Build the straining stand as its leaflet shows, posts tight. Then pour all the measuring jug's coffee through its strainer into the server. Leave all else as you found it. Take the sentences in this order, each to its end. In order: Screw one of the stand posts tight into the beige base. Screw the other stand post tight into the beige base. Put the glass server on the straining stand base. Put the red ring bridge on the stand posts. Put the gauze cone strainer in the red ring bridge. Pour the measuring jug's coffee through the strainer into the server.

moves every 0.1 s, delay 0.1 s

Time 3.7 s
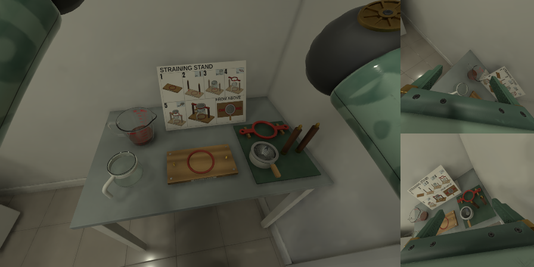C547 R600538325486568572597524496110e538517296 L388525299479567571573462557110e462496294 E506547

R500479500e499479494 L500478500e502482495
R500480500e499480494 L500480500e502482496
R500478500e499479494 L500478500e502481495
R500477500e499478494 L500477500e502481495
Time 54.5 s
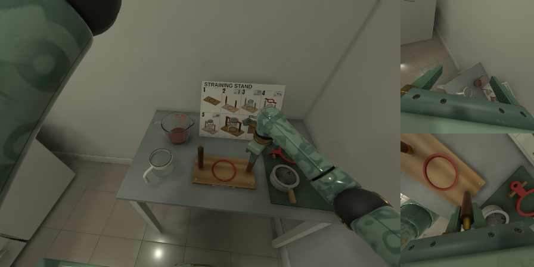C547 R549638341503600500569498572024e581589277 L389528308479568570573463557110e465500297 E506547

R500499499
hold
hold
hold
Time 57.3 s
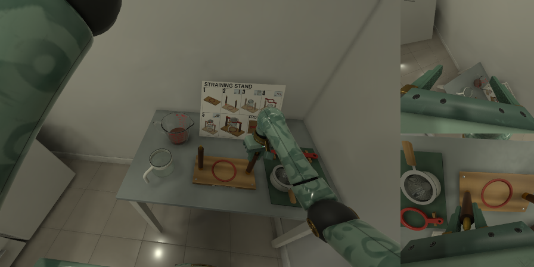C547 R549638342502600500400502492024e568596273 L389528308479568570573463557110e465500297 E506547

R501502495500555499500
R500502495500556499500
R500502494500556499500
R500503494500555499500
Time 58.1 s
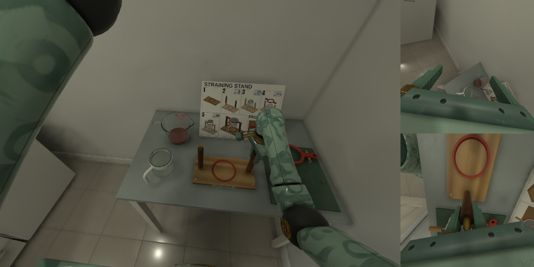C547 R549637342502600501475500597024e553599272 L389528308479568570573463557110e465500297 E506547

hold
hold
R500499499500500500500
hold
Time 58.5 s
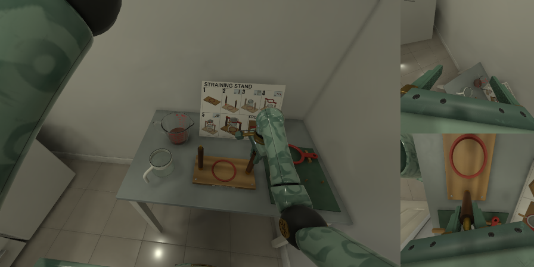C547 R549637342502600501482500598024e552599271 L389528308479568570573463557110e465500297 E506547

hold
hold
R500499499
hold
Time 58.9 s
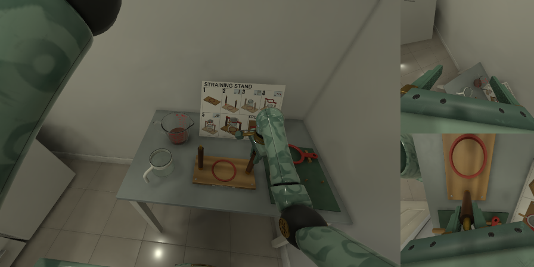C547 R549637342502600501483500598024e552599272 L389528308479568570573463557110e465500297 E506547

hold
hold
hold
hold
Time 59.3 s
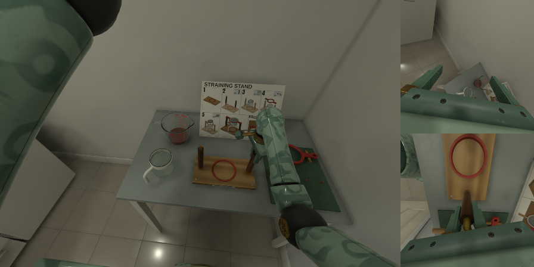C547 R549637342502600501482500598024e552599272 L389528308479568570573463557110e465500297 E506547

hold
hold
hold
R500501497499485500516
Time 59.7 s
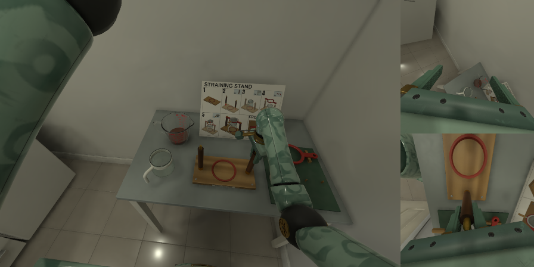C547 R549637342502600501482500598024e552599272 L389528308479568570573463557110e465500297 E506547

R499502496499469500500
R499502497499455500500
R499500499500448500500e522499501
R501499500500444500500
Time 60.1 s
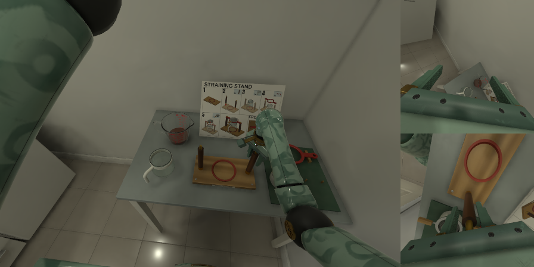C547 R549638342503600500439502579040e556600272 L389528308479568571573463557110e465500297 E506547

R501499500500444500500
R500499501499444500500
R500499501499444500500
R500499500499444500500
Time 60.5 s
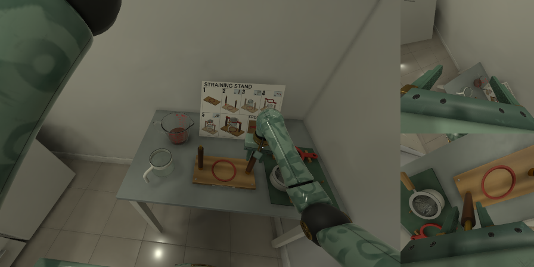C547 R549638342503600501401503511040e565598272 L389528308479568571573463557110e465500297 E506547

R500499500500444500500
R500498500500444500500
R500499500500444500500
R500499500499444499500
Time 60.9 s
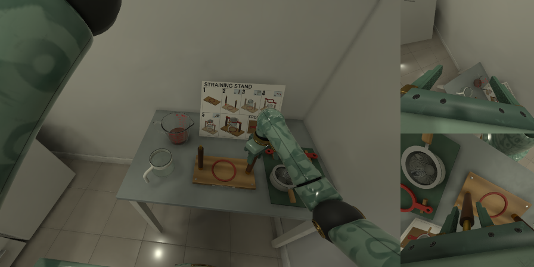C547 R549638342503600501424503435040e571596274 L389528308479568571573463557110e465500297 E506547

R500499500499444499500
R499499500499443500500
R500499500500444500500
R500499500500444500500
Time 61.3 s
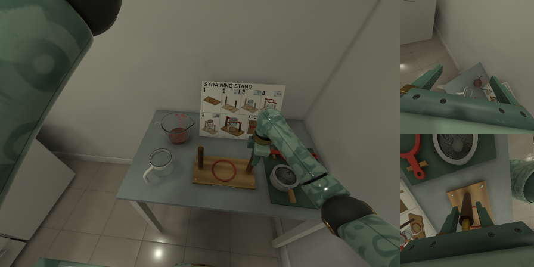C547 R549638342502600501493501400040e575593275 L389528308479568571573463557110e465500297 E506547

R500499500500443500500
R500499500499444500500
R500499500500444499500
R500499500500444499500
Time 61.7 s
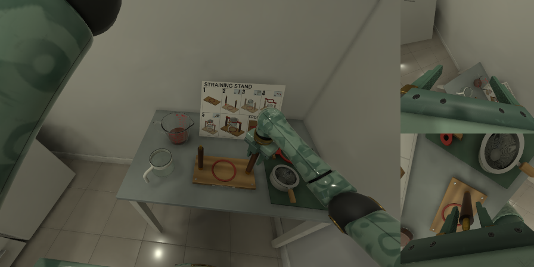C547 R549638342502600501568499426040e579591276 L389528308479568571573463557110e465500297 E506547

R500499500499444500500e502498501
R500499500499444500500
R499499500500445500500
R500499500500451499500
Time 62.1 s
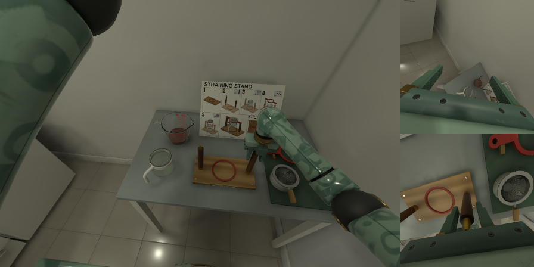C547 R549638342502600500599498487040e580590277 L389528308479568570573463557110e465500297 E506547

R500499500500464500460
R500500499500492500500
R500500500500520500500
R501500500500541500500
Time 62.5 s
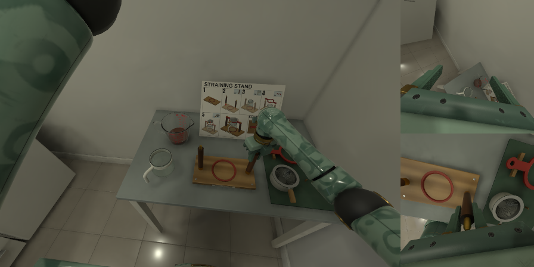C547 R549638342502600500595498530024e581589277 L389528308479568571573463557110e465500297 E506547

R501500499501550500500e495505497
R500500499501555500500
R501500500501555500500
R501501500501555501500
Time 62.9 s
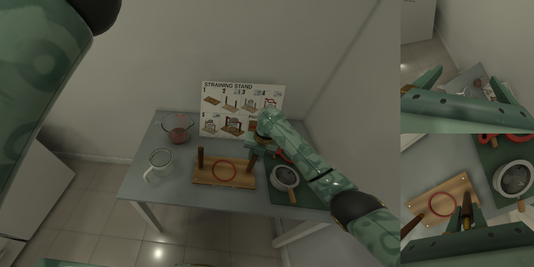C547 R549638342502600500592498460024e580590276 L389528308479568570573463557110e465500297 E506547

R501501500501555500500
R501501499501555500500
R501501499501554500500
R501501499502555500500e493507496
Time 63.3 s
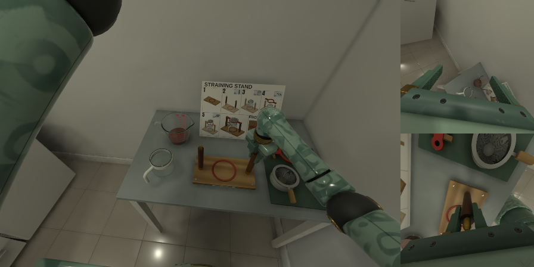C547 R549638342502600500536499407024e578591276 L389528308479568570573463557110e465500297 E506547

R501501499502555500500
R501501499502556500500
R501501499502555500500
R501501499502554500500
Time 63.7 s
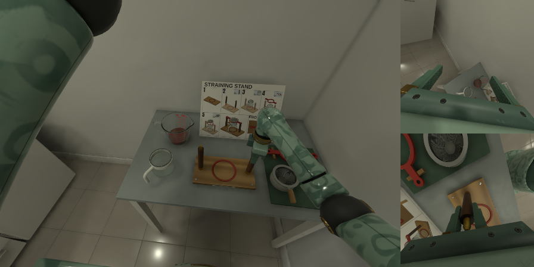C547 R549638342502600500459501409024e575593275 L389528308479568570573463557110e465500297 E506547

R501502499502555500500e489509494
R501502499502555500500
R501502498502556499500
R501502498502555499500
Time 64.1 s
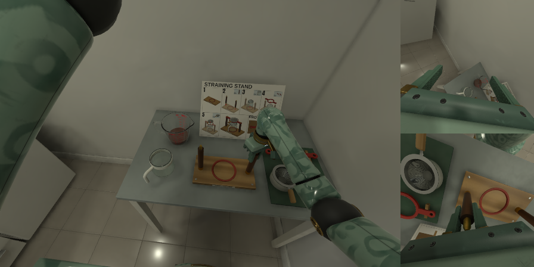C547 R549638342502600500406502465024e570595275 L389528308479568570573463557110e465500297 E506547

R501502498501555499500
R501503498501555499500
R501503497501554499500
R501503497501555499500
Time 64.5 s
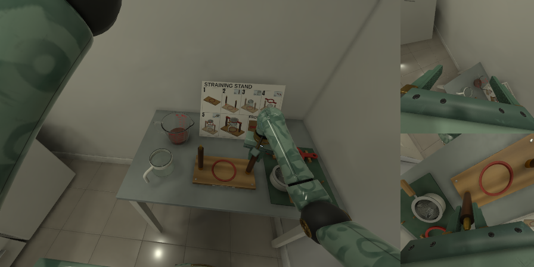C547 R549637342502600500409502541024e565598273 L389528308479568571573463557110e465500297 E506547

R501503497500555499500
R501504497500556499500
R501504497500554499500
R501504497500548500500
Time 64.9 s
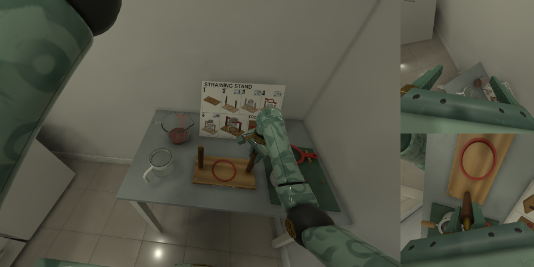C547 R549637343502600500465500594024e556599272 L389528308479568571573463557110e465500297 E506547

R501504497500539500500e487502497
R500504496500522500500e495502497
hold
hold
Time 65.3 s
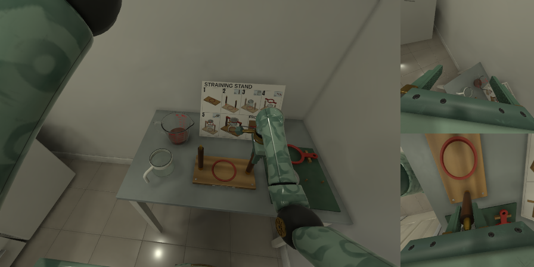C547 R549637342502600500509499600024e550599272 L389528308479568570573463557110e465500297 E506547

hold
R500499499500500500500
hold
hold
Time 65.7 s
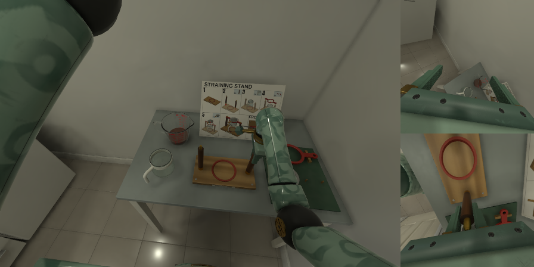C547 R549637342502600500511499599024e550599272 L389528308479568570573463557110e465500297 E506547

hold
R500499499500500500500
hold
hold
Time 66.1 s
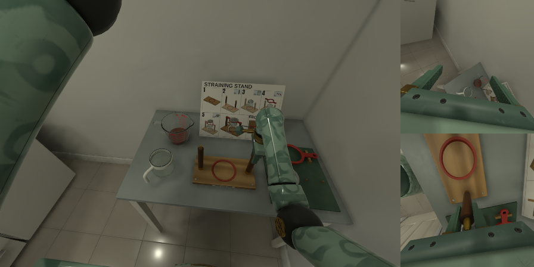C547 R549637342502600500511499599024e550599272 L389528308479568570573463557110e465500297 E506547

hold
R500499499500500500500
hold
hold
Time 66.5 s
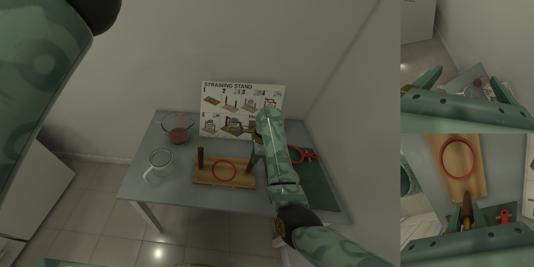C547 R549637342502600500512499599024e550599272 L389528308479568570573463557110e465500297 E506547

hold
hold
R500501498500485500516
R501503497500469500500
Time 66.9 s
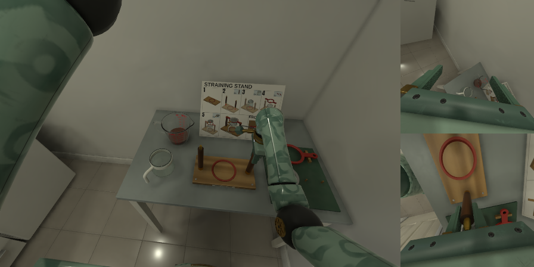C547 R549637342502600500510499599024e550599272 L389528308479568570573463557110e465500297 E506547

R501503498500456500500
R500501500499450500500e522499501
R500499500499447500500
R500499500499446500500
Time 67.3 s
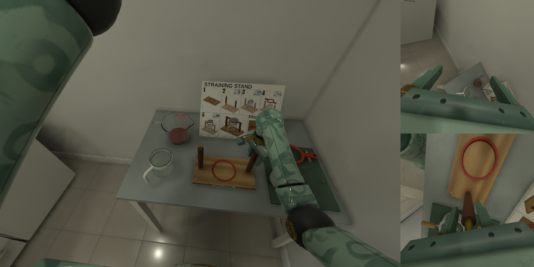C547 R549638342503600500448501586040e556600272 L389528308479568571573463557110e465500297 E506547

R500498500500445500500
R500498500500445500500
R501499500499446500500
R500499501499445500500
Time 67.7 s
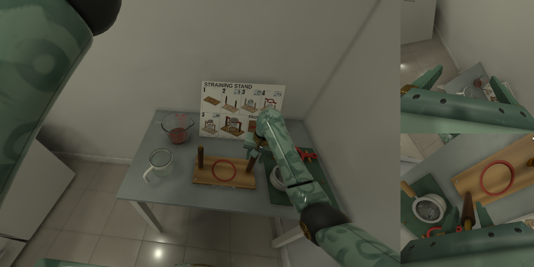C547 R549638342503600501403503524040e564598272 L389528308479568571573463557110e465500297 E506547

R500499501499445500500
R500499500500445500500
R500499500500446500500
R500499500499446500500
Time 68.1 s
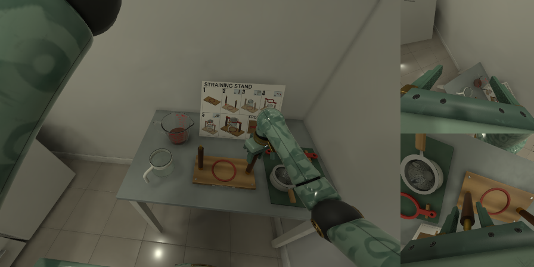C547 R549638342503600501415503448040e570596274 L389528308479568571573463557110e465500297 E506547

R500499500499445500500
R500500500500445500500
R500499500500445500500
R500499500500446500500
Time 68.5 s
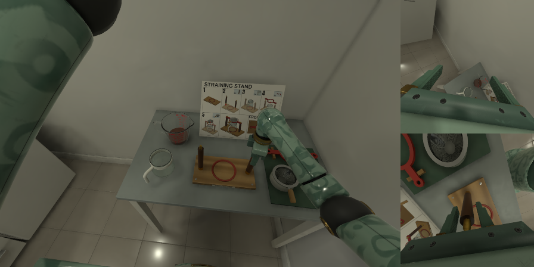C547 R549638342502600501476501403040e575594275 L389528308479568571573463557110e465500297 E506547

R500499500499445500500
R500499500499445500500
R500499500500446500500
R500499500500445500500
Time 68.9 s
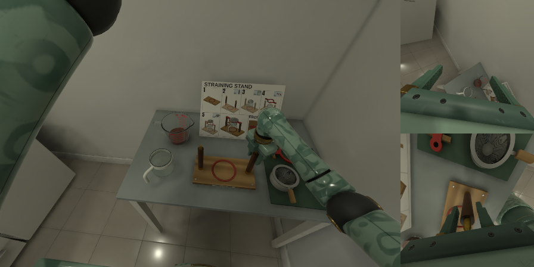C547 R549638342502600500552499414040e578591276 L389528308479568571573463557110e465500297 E506547

R500499500500446500500
R500499500500446499500
R500499500500445499500e502499500
R500499500500446500500
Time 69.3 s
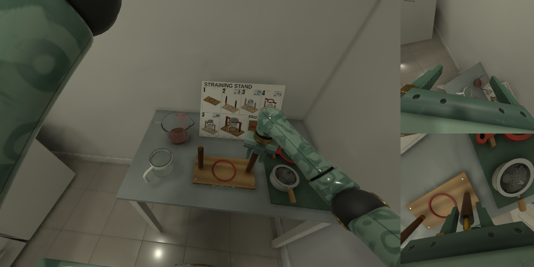C547 R549638342502600500594498466040e580589277 L389528308479568571573463557110e465500297 E506547

R499500499500452500500
R500499500500464500460
R500500500500492500500
R500500500500520500500
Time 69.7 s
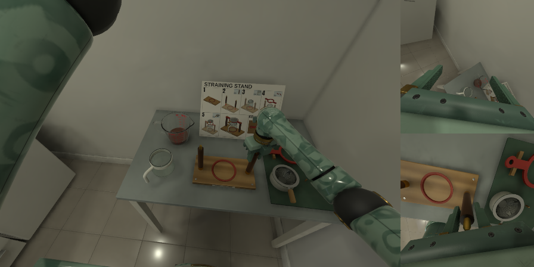C547 R549638342502600500594498534024e581589277 L389528308479568571573463557110e465500297 E506547

R501500500500541500500
R501500500500552500500
R501500500500555500500e495505497
R501500500501556500500
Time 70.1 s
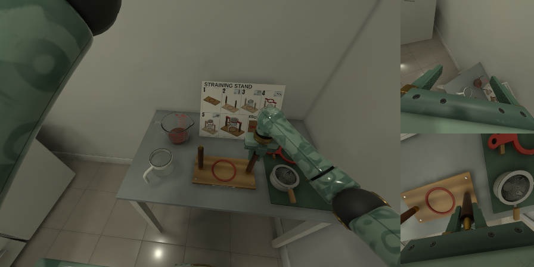C547 R549638342502600500597498476024e580589277 L389528308479568571573463557110e465500297 E506547

R501500500501555500500
R501500500501555500500
R500500500501555500500
R500501500501555500500
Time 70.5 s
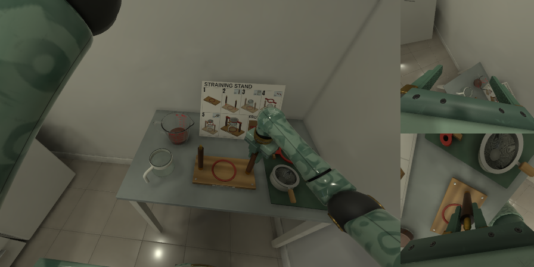C547 R549638342502600500551499414024e578591277 L389528308479568571573463557110e465500297 E506547

R500501500501555500500e492506496
R501501500501555500500
R501501500501555500500
R501501500502555500500
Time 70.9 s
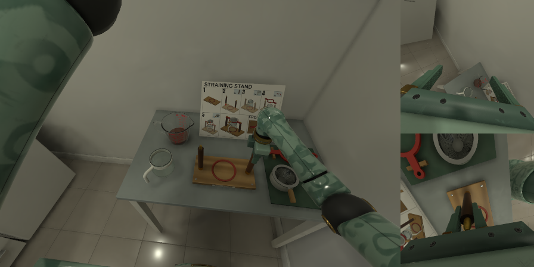C547 R549638342502600499475500403024e576593276 L389528308479568571573463557110e465500297 E506547

R501501500502556500500
R501501500502555500500
R501501500502555500500e488507495
R501502500502555500500
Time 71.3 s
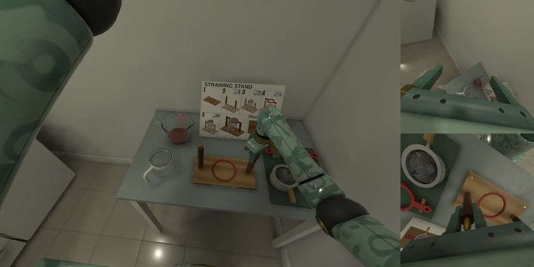C547 R549638342502600500413501450024e573594275 L389528308479568571573463557110e465500297 E506547

R501502500501555499500
R501502500501554499500
R502502500501556499500
R502503499501555499500
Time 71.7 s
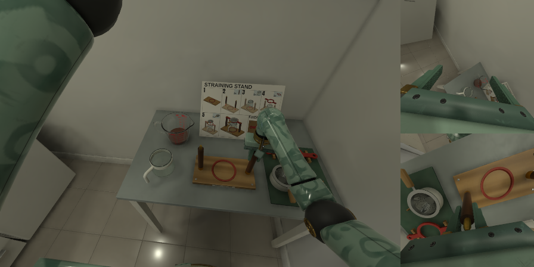C547 R549638342502600500404502526024e567597274 L389528308479568571573463557110e465500298 E506547

R502503499501555499500
R502503499500555499500
R502503499500555499500
R502504498500554499500
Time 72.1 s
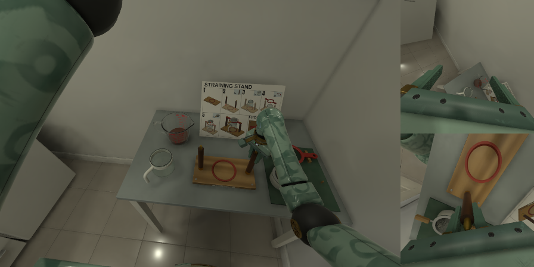C547 R549638343502600500451501587024e560599273 L389528308479568571573463557110e465500298 E506547

R502504498500548500500
R502504498500538500500e488503498
R502504498500522500500e496502498
hold
